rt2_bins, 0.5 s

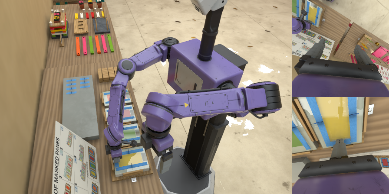R 546 45 21, 0 0 -100, 28 96 0, 0. L 521 334 423, 0 0 -100, 0 100 0, 94. Base. Camera 765 673 1054, -38 -63 -68, -87 49 2

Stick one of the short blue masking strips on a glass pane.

0 128 128 126 128 128 128 255 128 128 128 128 128 128 0 128 128 128
